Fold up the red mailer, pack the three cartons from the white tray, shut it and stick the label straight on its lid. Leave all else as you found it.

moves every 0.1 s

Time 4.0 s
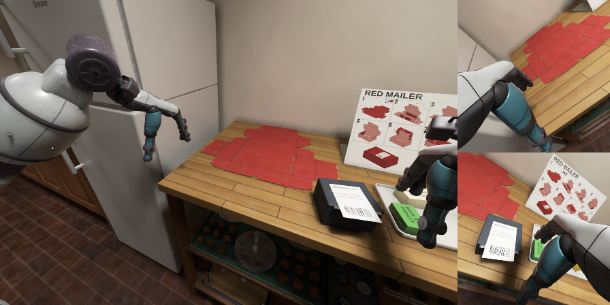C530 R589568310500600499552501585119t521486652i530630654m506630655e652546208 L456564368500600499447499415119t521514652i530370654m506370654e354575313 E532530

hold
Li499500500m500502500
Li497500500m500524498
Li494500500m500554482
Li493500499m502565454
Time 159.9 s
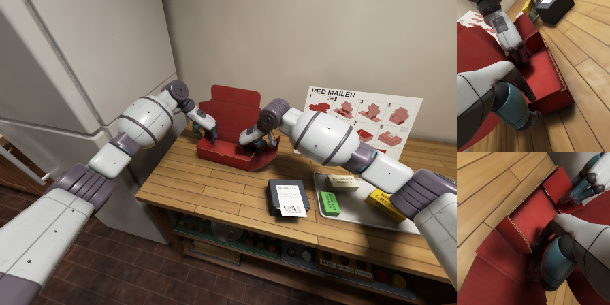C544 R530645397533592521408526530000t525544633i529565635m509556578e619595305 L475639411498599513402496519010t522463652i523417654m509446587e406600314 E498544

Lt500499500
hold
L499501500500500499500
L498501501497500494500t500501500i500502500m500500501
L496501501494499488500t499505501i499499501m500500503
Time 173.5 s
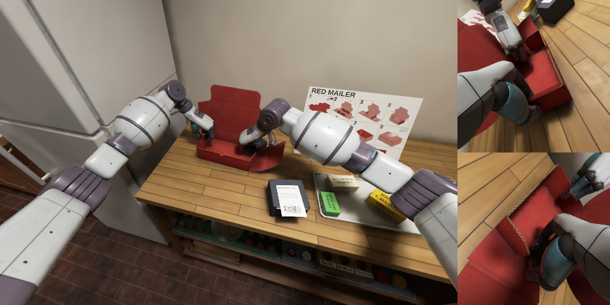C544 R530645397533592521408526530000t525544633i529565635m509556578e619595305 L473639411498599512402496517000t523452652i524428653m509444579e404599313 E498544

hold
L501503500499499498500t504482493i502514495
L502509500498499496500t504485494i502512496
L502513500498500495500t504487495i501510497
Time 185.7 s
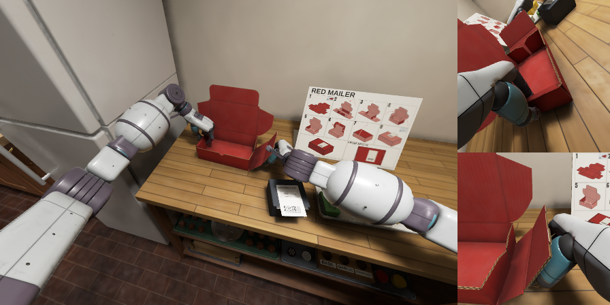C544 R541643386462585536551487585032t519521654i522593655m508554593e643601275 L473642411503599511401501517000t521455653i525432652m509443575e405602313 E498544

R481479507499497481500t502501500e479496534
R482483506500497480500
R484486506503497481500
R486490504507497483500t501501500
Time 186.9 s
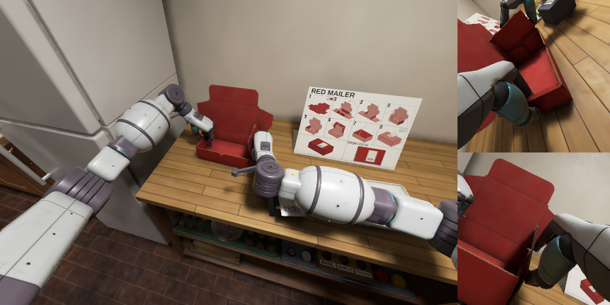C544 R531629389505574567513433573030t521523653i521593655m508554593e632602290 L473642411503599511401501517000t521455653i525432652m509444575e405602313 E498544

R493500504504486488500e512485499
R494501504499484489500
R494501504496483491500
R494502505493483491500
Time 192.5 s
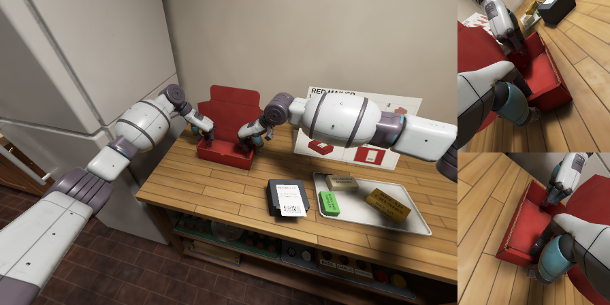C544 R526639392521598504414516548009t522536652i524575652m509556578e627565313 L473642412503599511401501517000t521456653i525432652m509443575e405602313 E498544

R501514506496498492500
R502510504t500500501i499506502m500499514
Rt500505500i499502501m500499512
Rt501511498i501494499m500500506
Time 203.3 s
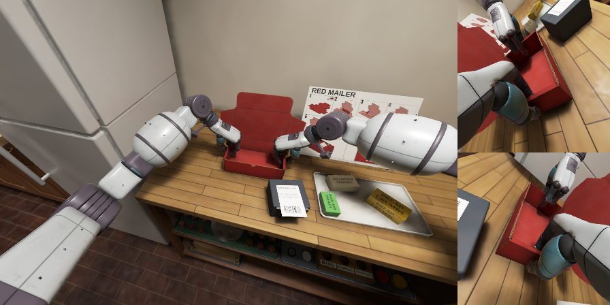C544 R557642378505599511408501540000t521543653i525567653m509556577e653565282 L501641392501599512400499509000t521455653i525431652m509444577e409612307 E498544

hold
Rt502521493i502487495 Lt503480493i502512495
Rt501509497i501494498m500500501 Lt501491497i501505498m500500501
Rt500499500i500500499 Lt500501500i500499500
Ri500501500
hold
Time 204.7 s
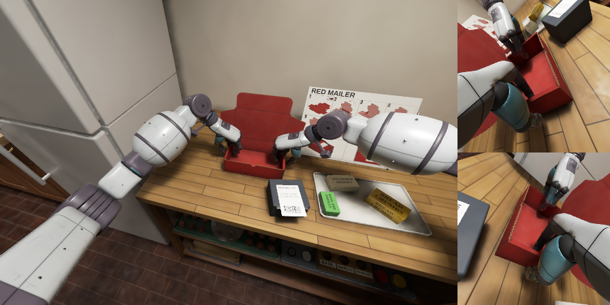C544 R557640378505599511408500540016t521531653i523584654m509552588e653565283 L501639393501599513400500509017t521468653i523415655m508448588e409612308 E498544

Rm499504512 Lm499497511
Rm500503511
Rm500504511 Lm500496509
Rt500498500i499502500 Lm500496509
R500502501497500501500t500497500i499504500m499504510 L502501501498500500500t500503500i499497500m500496509
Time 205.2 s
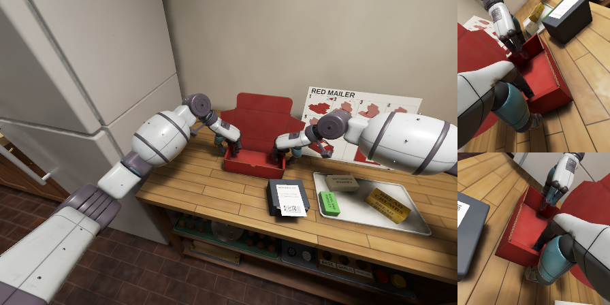C544 R557640379505599512408500540017t521531653i523584654m509553592e654565283 L501639393502599513400501509017t521469653i523415655m509447592e409612308 E498544

R500493500 L502490500497500500500
R500482501 L502477500t500503500
R500470501t500499500i500501500m500502505 L501465500t501500500i500501500m500498501
R504461497500502500500t500495500i499504500m500499495 L494460495500498500500t500503500i500498499m500502494
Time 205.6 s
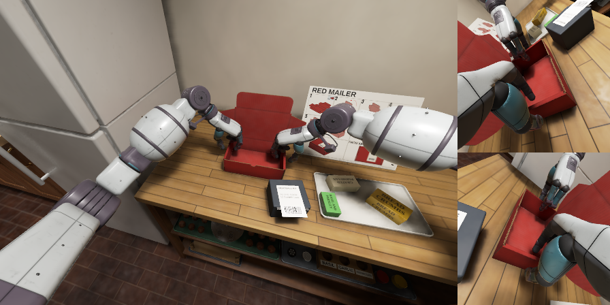C544 R557635377504599509408500540023t521528653i522588654m508557601e654562281 L502633391502599511400501509023t521472653i522412655m508444600e408608308 E498544

R510461492500505500500t500492500i499507500m500498492 L484464489500495499500t500506500i499494499m500502493
R519468487499511500500t500490500i499510500e515482479 L470471482500490499500t500509500i499491500m500503495
R527474484499516500500t500489500i499511500 L459479476499485498500t500511500i499489500m500501498
R532480481499519500500t500489500i500511500m500499499 L452485471499482497500t500511500i500489500
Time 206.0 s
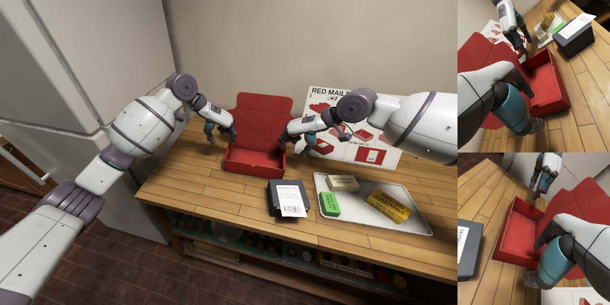C544 R564620373505600508415500552039t521518653i521599654m508555594e659556273 L491618385502599511400502496035t521480653i521403655m508446593e397607304 E498544

R534482479500520500500t500490500i500510500 L450486469499482496500t500509500i500491500
R535485480500520500500 L450485470500482497500i500495500
R536489482499520499500 L450486470499482497500
R537493485499520499500 L450486471499482497500
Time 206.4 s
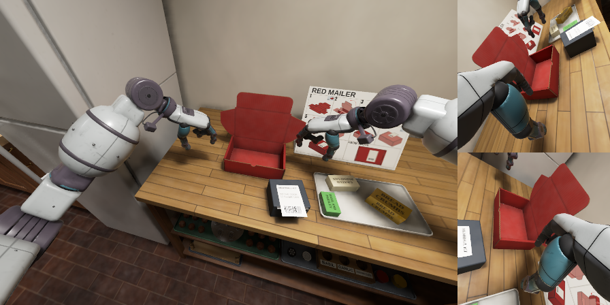C544 R578613366507600507432500574053t521508653i521609654m508554593e667551258 L471612373503599512405507471048t521489653i521395655m508446593e377609288 E498544

R537497486499519500500t500499500 L450487471499483497500
R538502487499519500500 L450487471499483497500
R539507489499520500500 L450486470499482497500
R540511491500520499500 L450485470499482497500
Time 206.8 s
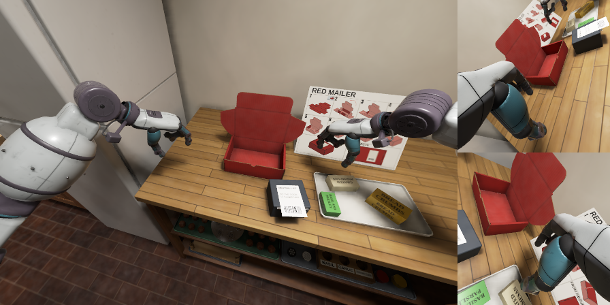C544 R593613360508600503455501589054t521507653i521609654m508554593e670549245 L452606362505599513415511448048t521489653i521395655m508446593e360606268 E498544

R540514492500520499500 L450485471499482497500
R541516492500519499500 L451486471499482497500
R541516492499519500500 L450487471499482497500
R538515493499518500500 L454487472499484498500
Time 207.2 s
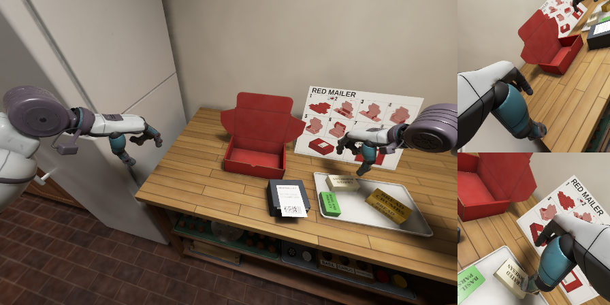C544 R609619357509600501480501598054t521507653i521609654m508554593e672547235 L432600350506599514432514428048t521489653i521395655m508446593e344597245 E498544

R534513494500517499500 L459488475499485498500e475469448
R529512495500514499500 L464489478500486498500e488489456
R518508497500509499500 L462489478500486498500e504520462
R507504499 L459489476499485498500e516540468
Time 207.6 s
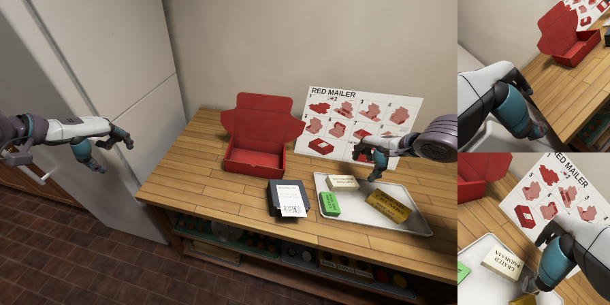C544 R621623354509600499500502600054t521507653i521609654m508554593e673545231 L416595340507599515448517416048t521489653i521395655m508446593e338592226 E498544

L454487473499484498500e517537467
L452487472499483498500e514526467
L464491478499487499500
L483495490
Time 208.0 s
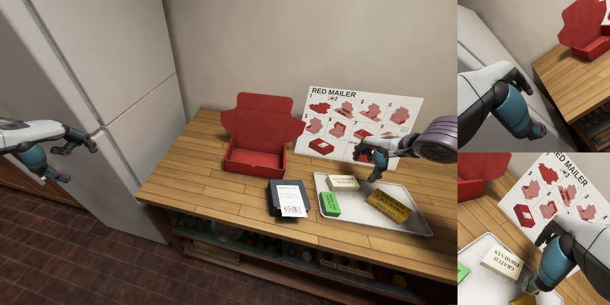C544 R621623355510600499500501600054t521507653i521609654m508554593e673546231 L399590330508598517468518407048t521489653i521395655m508446593e345605213 E498544

hold
L500501502
hold
hold
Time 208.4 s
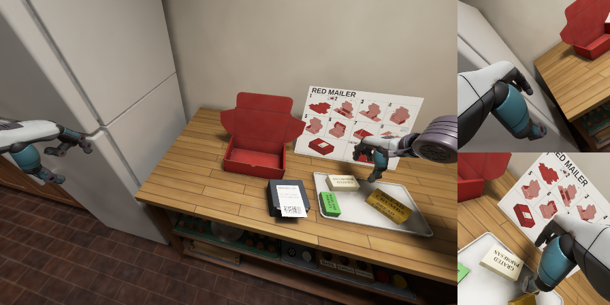C544 R621623354510600498500501600054t521507653i521609654m508554593e673545231 L397590329507598516469517407048t521489653i521395655m508446593e345605212 E498544

hold
R500499499 L500500499
R500498498 L501500499
R500498498
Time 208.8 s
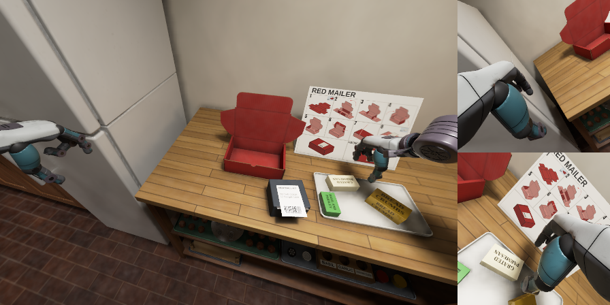C544 R621623354510600499500501600054t521507653i521609654m508554593e673545231 L397590329506599516469517407048t521489653i521395655m508446593e345605213 E498544

hold
hold
hold
R497503500 L500500500
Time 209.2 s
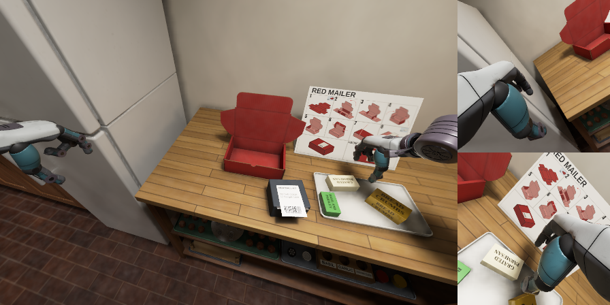C544 R621623354510600499500501600054t521507653i521609654m508554593e673545230 L397590329506599516469517407048t521489653i521395655m508446593e345605213 E498544

R485516498
R472530497501501500500
R470538497
R478537499
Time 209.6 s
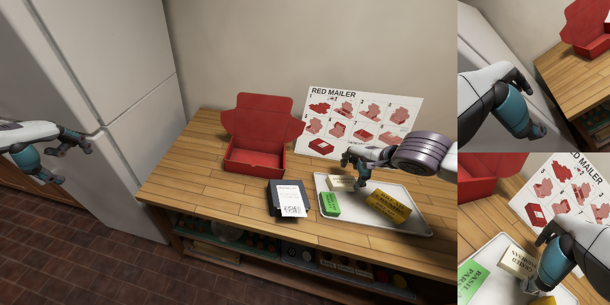C544 R612634353510600499501501600054t521507653i521609654m508554593e672548236 L397590329506599516469517407048t521489653i521395655m508446593e345605213 E498544

R488533499
R496528499
R500517499
hold
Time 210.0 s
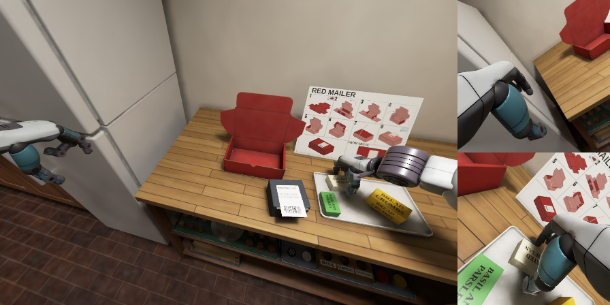C544 R610643352510600499501501600054t521507653i521609654m508554593e671552240 L397590329506599516469517407048t521489653i521395655m508446593e345605213 E498544

hold
Rt500503500i500498500
Rt500506500i500494500
Rt500509500i500491500
Rt500510500i500490500
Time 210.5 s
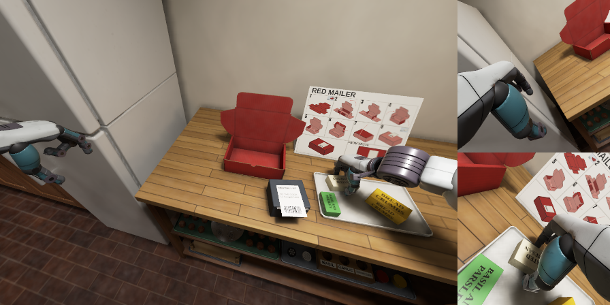C544 R610643353510600499501500600044t521514653i521603654m508554593e671552240 L397590329506599516469517407048t521489653i521395655m508446593e345605213 E498544

Rt500511500i500494500
Rt500510500i500501500
Rt501499500i501497500m500500499
Rt500504499i501489499m500500496
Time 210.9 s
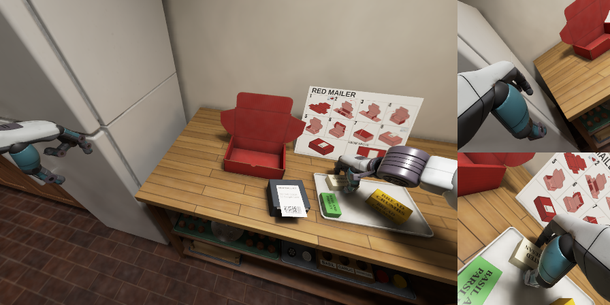C544 R610643353510600499501500600035t522521653i521600655m508554593e671552240 L397590329506599516469517407048t521489653i521395655m508446593e345605213 E498544

Rt501509499i502483499
Rt501511499m501500496
Rt500513498i501486498m501500496
Rt500513498i502485498m500500496
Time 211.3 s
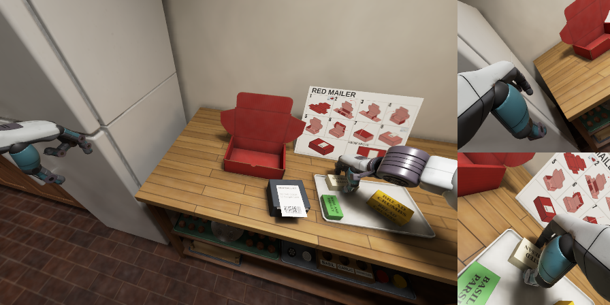C544 R610643353510600500501500600029t522524653i521594655m509554587e671552239 L397590329506599516469517407048t521489653i521395655m508446593e345605213 E498544

R500499500m500500496
R500492500m500500496
R500481500m500500496
R500468500
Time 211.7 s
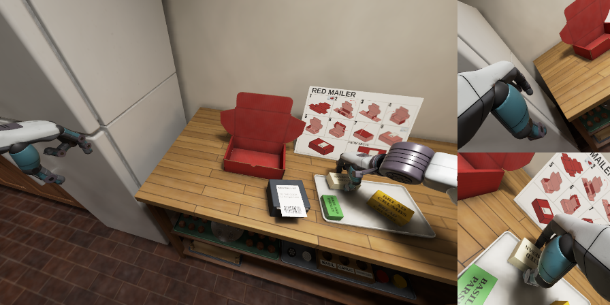C544 R610639353510600499501500600029t522524653i522593655m509554582e671551239 L397590329506599516469517407048t521489653i521395655m508446593e345605213 E498544

R500460500m500501497
R500455500
R499457500
R500472500
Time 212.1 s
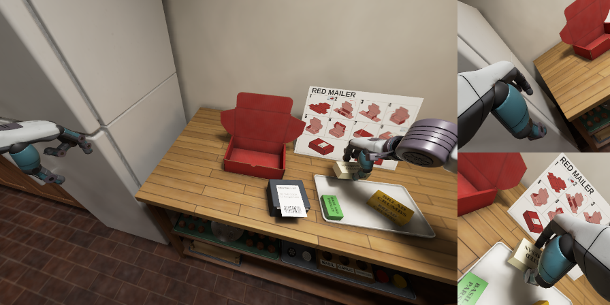C544 R610622353510600500501500600029t522524653i522593655m509555579e672548235 L397590329506599516469517407048t521489653i521395655m508446593e345605213 E498544

R500489500t500512498i502487498m500501499
L500500500
hold
hold
hold
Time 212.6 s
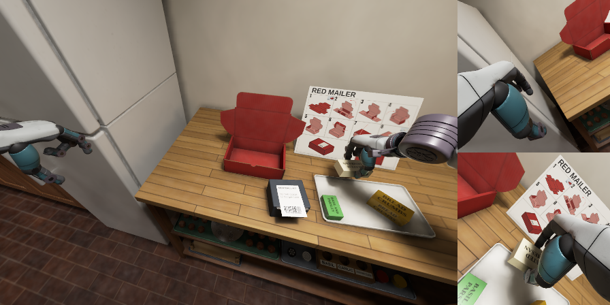C544 R610621353510600499501501600030t522524653i522593655m509556579e672547235 L397590329506599516469517407048t521489653i521395655m508446593e345605213 E498544

hold
R501500501
hold
hold
hold
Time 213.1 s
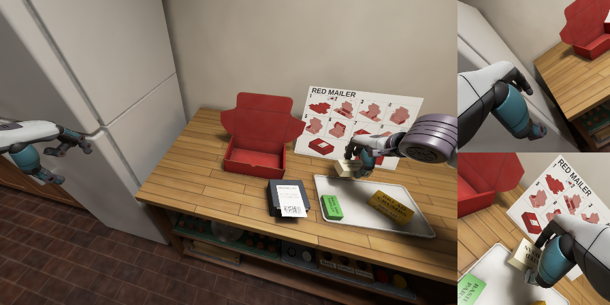C544 R610621353510600499501501600030t522524653i522593655m509556579e672547235 L397590329506599516469517407048t521489653i521395655m508446593e345605213 E498544

R481495505500493499500
R463491510500485499500
R451488514500480500500
R452489515500480500500
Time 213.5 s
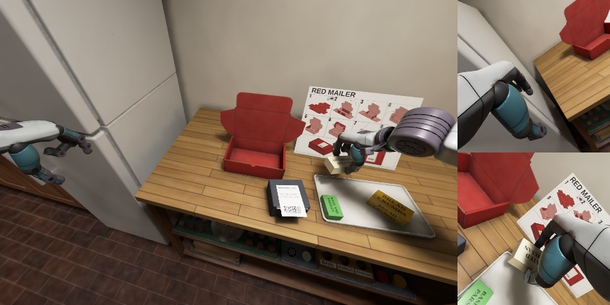C544 R599618356511599501485501599030t521524653i522593655m509556579e671550242 L397590329506599516469517407048t521489653i521395655m508446593e345605213 E498544

R452489515500481500500
R453489514500481500500
R453488513500481501500e488507536
R453488514500481501500e488505535
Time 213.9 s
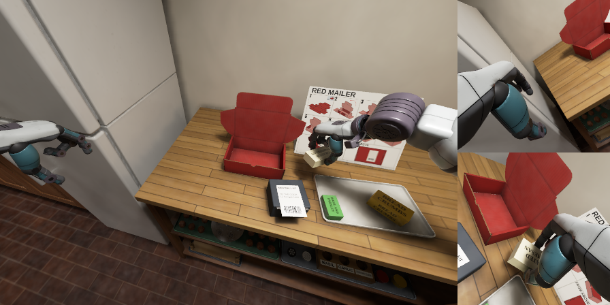C544 R580614362510599504459501591030t521524653i522593655m509556579e667554256 L397590329506599516469517407048t521489653i521395655m508446593e345605213 E498544

R453488514500481501500
R453489514500481500500
R453491513500480500500
R453493513500480500500
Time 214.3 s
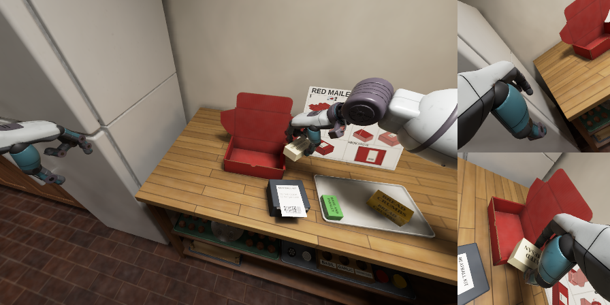C544 R563610367509599506439501579030t521524653i522593655m509556579e660557271 L397590329506599516469517407048t521489653i521395655m508446593e345605213 E498544

R454497513500481501500e478506538
R454501514500481501500e477506538
R454506514500481501500t502512498i501487498
R454510513500481500500
